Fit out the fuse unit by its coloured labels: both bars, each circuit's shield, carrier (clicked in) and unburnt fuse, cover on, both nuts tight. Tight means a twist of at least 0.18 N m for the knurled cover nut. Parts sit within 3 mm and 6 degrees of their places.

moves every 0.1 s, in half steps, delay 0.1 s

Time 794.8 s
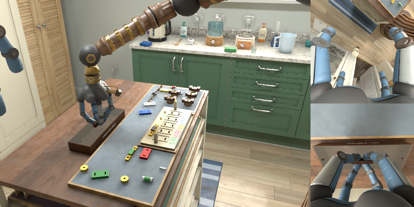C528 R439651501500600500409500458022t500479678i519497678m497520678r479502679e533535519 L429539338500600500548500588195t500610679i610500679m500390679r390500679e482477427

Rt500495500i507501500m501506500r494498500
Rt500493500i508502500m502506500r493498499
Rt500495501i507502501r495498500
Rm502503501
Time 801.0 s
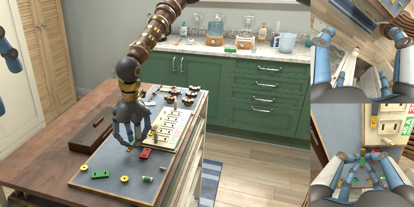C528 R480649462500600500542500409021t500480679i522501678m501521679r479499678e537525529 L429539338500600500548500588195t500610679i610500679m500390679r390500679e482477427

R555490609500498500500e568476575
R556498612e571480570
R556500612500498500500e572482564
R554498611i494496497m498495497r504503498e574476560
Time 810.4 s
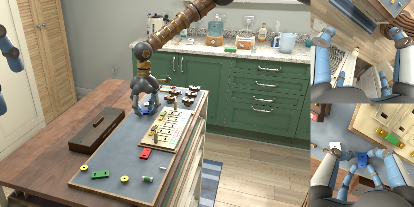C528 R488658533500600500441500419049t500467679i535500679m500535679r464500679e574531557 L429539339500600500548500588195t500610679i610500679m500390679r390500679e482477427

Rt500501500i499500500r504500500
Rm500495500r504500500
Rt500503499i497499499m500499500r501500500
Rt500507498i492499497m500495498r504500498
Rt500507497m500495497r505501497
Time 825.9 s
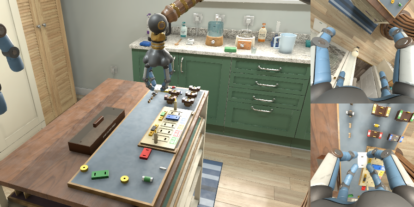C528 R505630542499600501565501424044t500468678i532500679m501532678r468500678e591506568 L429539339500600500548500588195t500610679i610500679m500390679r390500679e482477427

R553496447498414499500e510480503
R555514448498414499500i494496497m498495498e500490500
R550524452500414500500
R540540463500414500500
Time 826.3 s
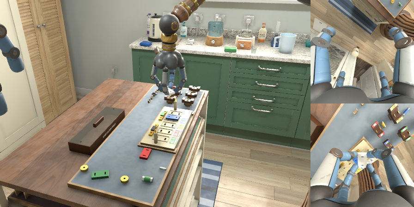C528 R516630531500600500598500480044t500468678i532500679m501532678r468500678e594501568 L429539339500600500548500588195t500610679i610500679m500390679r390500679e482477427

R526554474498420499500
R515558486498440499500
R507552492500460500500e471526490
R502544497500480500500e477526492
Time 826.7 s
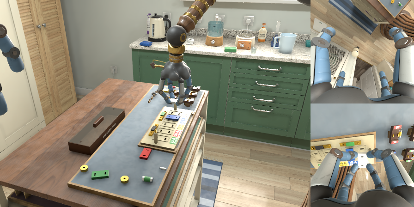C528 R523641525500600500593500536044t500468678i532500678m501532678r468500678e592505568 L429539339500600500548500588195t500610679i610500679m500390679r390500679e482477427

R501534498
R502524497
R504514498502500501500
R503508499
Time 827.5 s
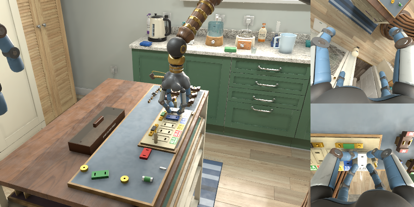C528 R523651525500600500589500545044t500468678i532500678m501532678r468500678e589511566 L429539339500600500548500588195t500610679i610500679m500390679r390500679e482477427

hold
hold
R501500498500502500500
R500504500500504500500
R500508500500504500500
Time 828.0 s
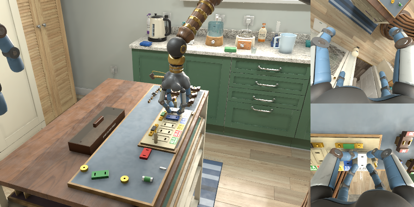C528 R523651525500600500590500544044t500468678i532500678m500532678r468499678e589511566 L429539339500600500548500588195t500610679i610500679m500390679r390500679e482477427

R501508498
hold
hold
hold
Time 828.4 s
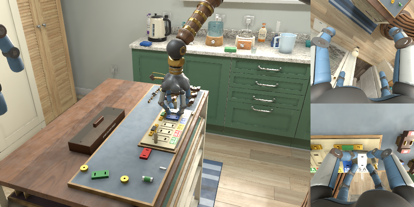C528 R522653525500600500590500543044t500468678i532500678m500532678r468499678e589513566 L429539339500600500548500588195t500610679i610500679m500390679r390500679e482477427

Rt500502499i497498499m498498499r503501499
Rt500499500i499500500m500499500r501500500
Ri501500500m500501500r499500500
Rt500498500i502500500m500502500r498500500
Rt500498500i502499500m500503500r497501500
Rt500498500i502499500
hold
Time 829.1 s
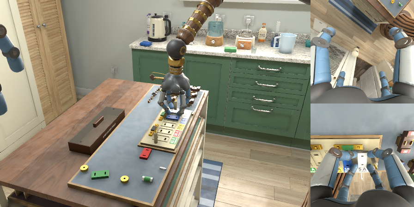C528 R522653525500600500590500543050t500465679i535500679m501535678r465500679e589513566 L429539339500600500548500588195t500610679i610500679m500390679r390500679e482477427

Rt500499500i502500500m499501500r498500500
Rt500499500m499501500
Rm499502500
Rt500499500
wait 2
R503500502
R503500506
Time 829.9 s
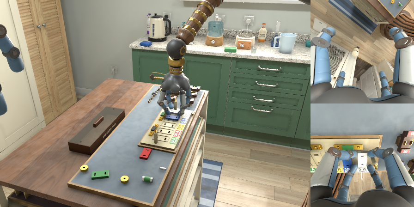C528 R522653525500600500590500543054t500463679i536500679m500537678r464500679e589513566 L429539339500600500548500588195t500610679i610500679m500390679r390500679e482477427

R504498505
hold
R502498497r500501500
R500498496
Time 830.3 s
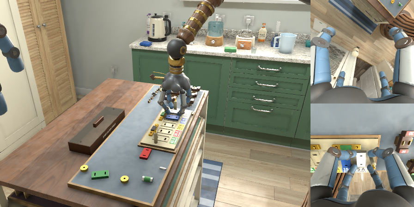C528 R523653526500600500590500543054t500463679i536500679m500537678r464499679e590512566 L429539339500600500548500588195t500610679i610500679m500390679r390500679e482477427

hold
hold
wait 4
R502484497t500498500i502500500m500502500r498500500
R502466497
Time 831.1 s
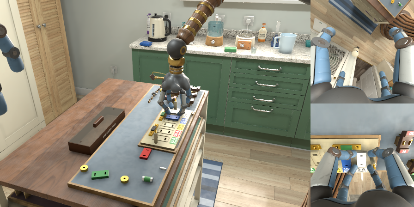C528 R523653526500600500590500543054t500463679i536500679m500537678r464500679e589512566 L429539339500600500548500588195t500610679i610500679m500390679r390500679e482477427

R501436498500502500500t500499500
R499410493500506500500
R488398473500526500500e497438501 Le500502500
R478402446500546500500e481454494
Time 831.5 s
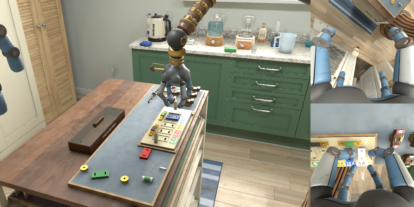C528 R523640526500600500591500541057t500462679i538500679m500539678r462500679e592503568 L429539339500600500548500588195t500610679i610500679m500390679r390500679e482477427

R462428412501554498500e451486486
R452460390499556497500e424518475 Le497508501
R447486378498556499500e405536465
R448498376500556500500
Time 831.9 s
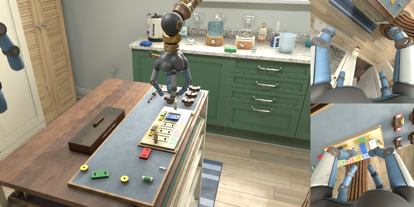C528 R515624509500600500600500505057t500462679i538500679m500539678r462500679e583498565 L429539339500600500548500588195t500610679i610500679m500390679r390500679e482477427

R447498378500556500500
R451504380500556500500
R452516381500556500500e409560437
R453528384499556502500e415564431
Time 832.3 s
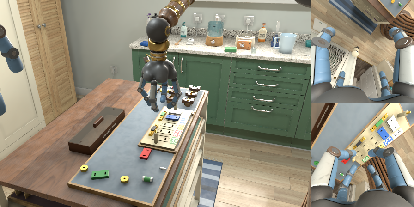C528 R503625483501600500593499463057t500462679i538500679m500539678r462500679e563509555 L429539339500600500548500588195t500610679i610500679m500390679r390500679e482478427

R456550395501554503500e426574428
R462568409501554503500e441582430
R472576436499548502500e464580443
R485574462499538502500e484570459
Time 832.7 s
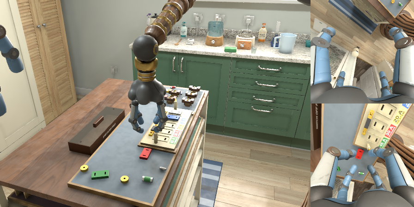C528 R492637458501600500566500425057t500462679i538500679m500539678r462500679e545529537 L429539338500600500548500588195t500610679i610500679m500390679r390500679e482478427

R495562484499528502500e497556473
R500546496501520503500e503538486
R503530499501514503500e504524493
R503520499499510502500
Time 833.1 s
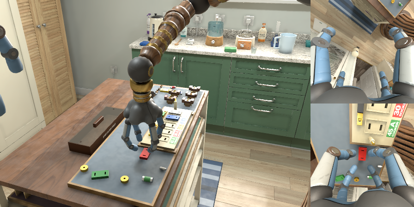C528 R491649455501600500551500414057t500462679i538500679m500539678r462500679e544536533 L429539338500600500548500588195t500610679i610500679m500390679r390500679e482477427

R503512499
R502504501499502502500
R502500501
hold
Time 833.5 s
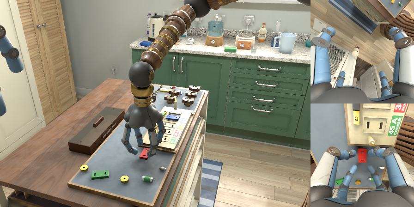C528 R491652455500600500547500412057t500462679i538500679m500539678r462500679e545539532 L429539338500600500548500588195t500610679i610500679m500390679r390500679e482478427

hold
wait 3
R503498502
hold
hold
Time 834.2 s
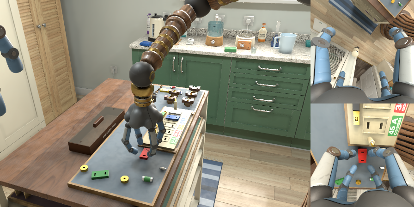C528 R491652455500600500547500412057t500462679i538500679m500539678r462500679e545539533 L429539338500600500548500588195t500610679i610500679m500390679r390500679e482478427

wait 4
R503504502
R503508502
R504514500
R504520500
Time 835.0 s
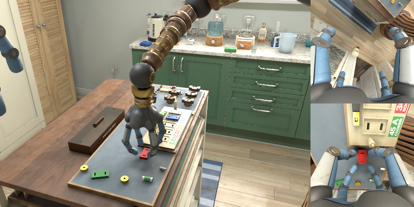C528 R491654455500600500547500412057t500462679i538500679m500539678r462500679e546540532 L429539338500600500548500588195t500610679i610500679m500390679r390500679e482478427

R504520500
R503516499
hold
hold
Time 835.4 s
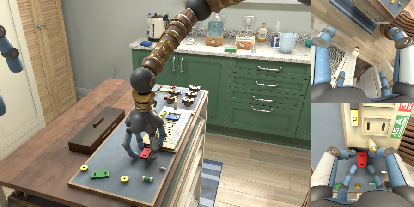C528 R491658455500600500547500412057t500462679i538500679m500539678r462500679e546542532 L429539338500600500548500588195t500610679i610500679m500390679r390500679e482478427

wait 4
Rt500504500i495500500m500496500r504500500
hold
Rt500504500r504500500
Rt500504500i495500500m500496500r505500500
Rt500504500i495500500m500496500
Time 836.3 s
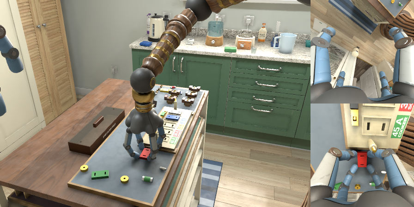C528 R491658455500600500547500412050t500466679i534500679m500535678r465500679e546542532 L429539338500600500548500588195t500610679i610500679m500390679r390500679e482478427

Rt500499500i500501500r505500500
Rt500501499i497500499m500498499r502500499
Rt500504498i493500497m500495498r506500497
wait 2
R502488501500504500500
R502472501500512500500
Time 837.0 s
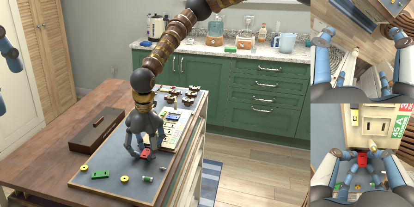C528 R491658455500600500547500412045t500468678i532501679m501533678r469499678e546542532 L429539338500600500548500588195t500610679i610500679m500390679r390500679e482478427

R504446505500530500500i495499498e504482514
R509422512500550500500r504501499e515476527
R521406532500568500500e536476546
R534404554500582500500e556480559
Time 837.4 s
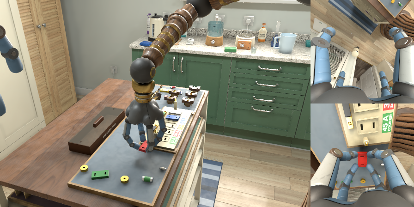C528 R491647456500600500526500403045t500468678i532501679m501532678r469499678e548538536 L429539338500600500548500588195t500610679i610500679m500390679r390500679e482477427

R548428582500588500500e582490570
R557462601501588498500e603506570
R560502605499586497500e612526559
R556534596499584497500i495498498m499496498r504502498e608544541
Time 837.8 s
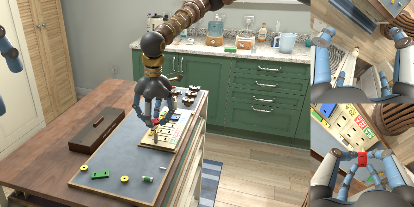C528 R500632472499600500464500407045t500468678i532501679m501532678r469499678e566536550 L429539338500600500548500588195t500610679i610500679m500390679r390500679e482477427

R541558569501572498500e584552518
R526568540501560498500e554554498
R512560516502544501500
R506544506502532501500
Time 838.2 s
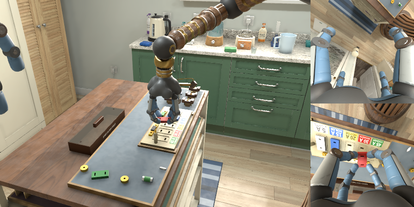C528 R509642488500600499420500440044t500468678i532501679m501532678r469500678e585547555 L429539339500600500548500588195t500610679i610500679m500390679r390500679e482477427

R503528502503520499500
R503518499501512498500
R502510497500508500500
R501506498i495498498m498496499r503503499
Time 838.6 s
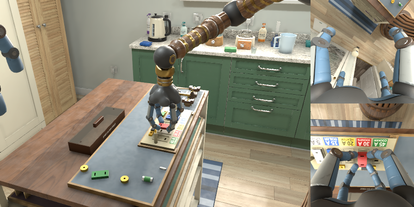C528 R510650489501600500411501455044t500468678i532501679m501532678r469500678e588553553 L429539338500600500548500588195t500610679i610500679m500390679r390500679e482478427

hold
hold
hold
hold
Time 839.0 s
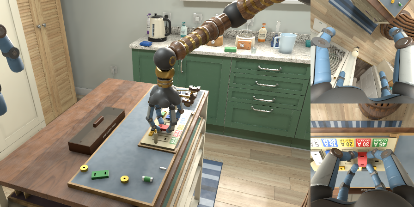C528 R510651489500600500410500457045t500468678i532501679m501532678r469500678e588554553 L429539339500600500548500588195t500610679i610500679m500390679r390500679e482478427

hold
R503498499
hold
R502502497
R503504495500502500500
R502506497
R501508498
hold
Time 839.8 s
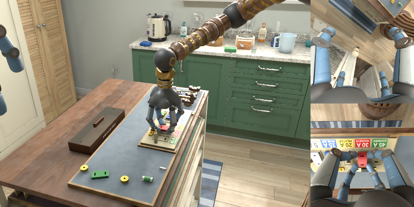C528 R510652489500600500410500457045t500468678i532501679m501532678r469500678e588555552 L429539339500600500548500588195t500610679i610500679m500390679r390500679e482478427

hold
hold
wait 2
R502498497
hold
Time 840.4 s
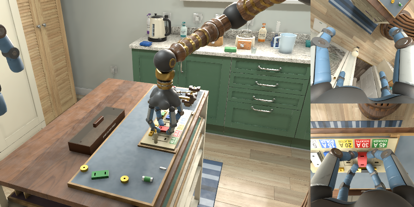C528 R510653489500600500410500457045t500468678i532501679m501532678r469500678e588555552 L429539339500600500548500588195t500610679i610500679m500390679r390500679e482478427

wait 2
Rt500502499i497498499m499498499r502501499
Rt500499500i499500500m500499500r501500500
Ri501500500m500501500r499500500
Rt500498500i502500500m500502500r498500500
Rt500498500i503500500m500503500r497501500
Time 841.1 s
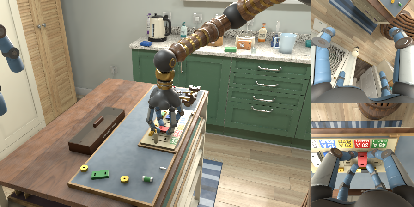C528 R510653488500600500410500457046t500467678i533501679m501533679r468499679e588555552 L429539339500600500548500588195t500610679i610500679m500390679r390500679e482478427

Rt500498500
Rt500498500i503499500r497500500
Rm499501500
Rm499501500r498500500
Rt500499500
hold
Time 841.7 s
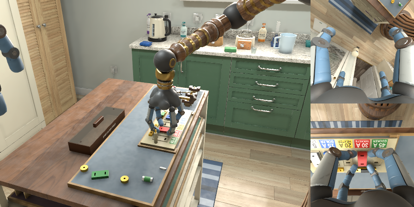C528 R510653488500600500410500457053t500464678i537500679m500536679r464500679e588555552 L429539339500600500548500588195t500610679i610500679m500390679r390500679e482478427

hold
Rt500504500i495500500m500496500r504500500
hold
Ri495500500m500496500r504500500
Rt500504500i494500499m500495500r504500500
Rt500499500i499499499r504500500
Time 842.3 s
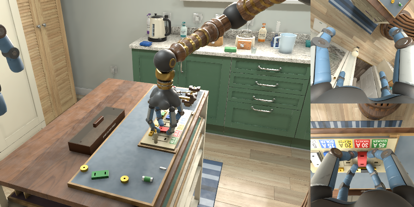C528 R510653488500600500410500457045t500467679i532501679m500532679r468500679e588555552 L429539339500600500548500588195t500610679i610500679m500390679r390500679e482478427

Rm500495500r505500500
Rt500502499i497499499m500498499r502500499
Rt500506498i492500497m499495497r505500497
Rm499495497
R501500498t500504499
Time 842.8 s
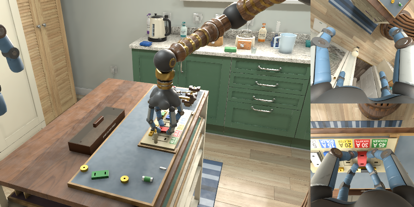C528 R510653488500600500410500457042t500468678i531500679m501529678r470499678e588555552 L429539339500600500548500588195t500610679i610500679m500390679r390500679e482478427

Ri495498498r503501499
Rr503502499
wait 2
R500500500500498500500
hold
R500500500
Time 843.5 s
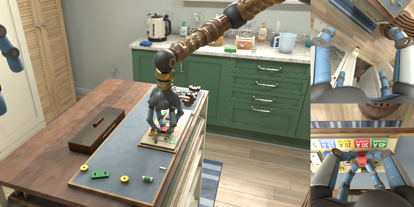C528 R510653488501600500410500457040t500469678i529501678m501528678r471499678e588555552 L429539339500600500548500588195t500610679i610500679m500390679r390500679e482478427

R500500500i496500499r503501499
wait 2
Ri497499499
Rt500499500i500499500m499500500r500501500
Rt500495501i505499501m499505501r495501501
Rt500493501i509499501m499509501r492501501
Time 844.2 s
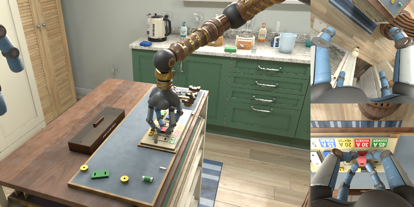C528 R510653488501600500410500457038t500470678i528501678m501528677r471499677e588555552 L429539339500600500548500588195t500610679i610500679m500390679r390500679e482478427

Rt500493501i509499501m499509501r492501501
Rr495501501
Rt500499500
hold
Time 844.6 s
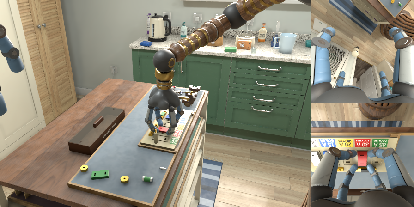C528 R510653489501600500410500457054t500463679i537500679m500537678r463500679e588555552 L429539339500600500548500588195t500610679i610500679m500390679r390500679e482478427

hold
R501488498
R506476501
R528474511
R551480524e544480527
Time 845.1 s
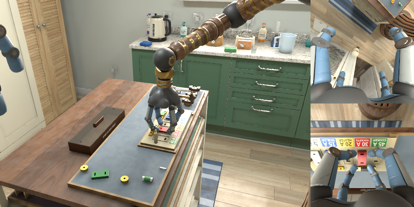C528 R510650489501600500410500456054t500463679i537500679m500537679r463500679e588554553 L429539339500600500548500588195t500610679i610500679m500390679r390500679e482478427

R571488533e563478531
R580496538e574480528
R570500535500500500500
R554500526
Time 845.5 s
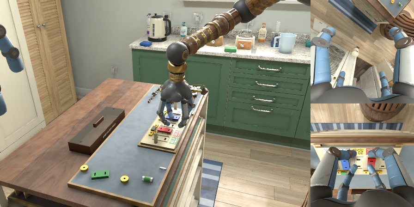C528 R523648495500600500410500457054t500463679i537500679m500537679r463500679e602550559 L429539339500600500548500588195t500610679i610500679m500390679r390500679e482477427

R539502517
R528506511
R518508505
R510508503
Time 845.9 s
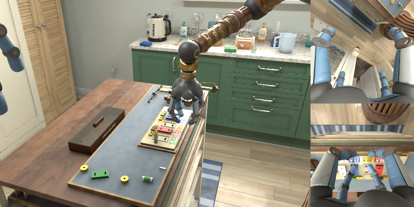C528 R533649500500600500410500456054t500463679i537500679m500537679r463500679e612548561 L429539339500600500548500588195t500610679i610500679m500390679r390500679e482478427

R504506500
R501504498
hold
hold
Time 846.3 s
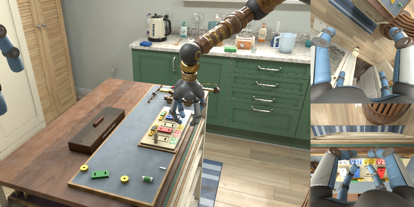C528 R534650501500600500410500457054t500463679i537500679m500537679r463500679e613548561 L429539339500600500548500588195t500610679i610500679m500390679r390500679e482478427

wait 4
R499498497
R498500495500498500500
R498506495
R501512498
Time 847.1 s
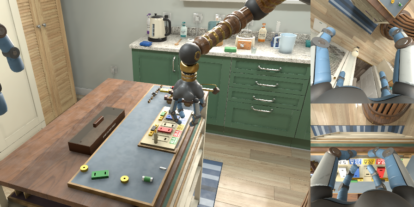C528 R533650500500600500410500456054t500463679i537500679m500537679r463500679e612548561 L429539339500600500548500588195t500610679i610500679m500390679r390500679e482478427

R501512498
R501508498
R500504500
R497500501
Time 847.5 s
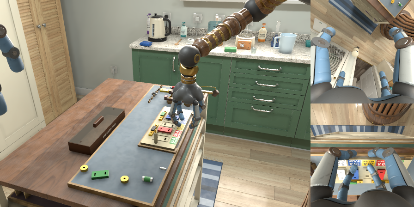C528 R533653500500600500410500456054t500463679i537500679m500537679r463500679e612550560 L429539339500600500548500588195t500610679i610500679m500390679r390500679e482478427

R496498500
R496498500
hold
R498498499
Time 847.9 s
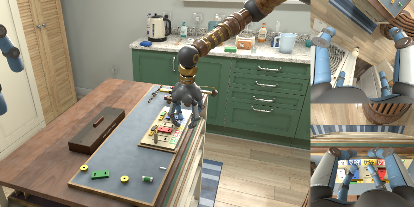C528 R532653501500600500410500456054t500463679i537500679m500537679r463500679e611550560 L429539339500600500548500588195t500610679i610500679m500390679r390500679e482478427

hold
hold
R504496498
hold
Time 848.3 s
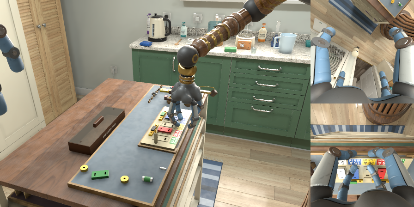C528 R532653501500600500410500456054t500463679i537500679m500537679r463500679e611550560 L429539339500600500548500588195t500610679i610500679m500390679r390500679e482478427

R504496498
hold
hold
hold
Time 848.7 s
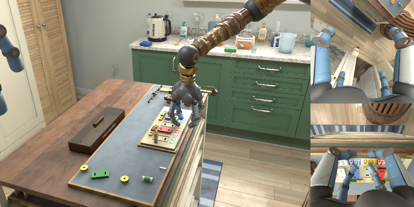C528 R532653501500600500410500456054t500463679i537500679m500537679r463500679e611549560 L429539339500600500548500588195t500610679i610500679m500390679r390500679e482478427

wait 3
R501482498502502501500t500498500i502500500m500501500r498500500
R498462495502506501500
R481444480500514500500
R461438459500522500500e449502492
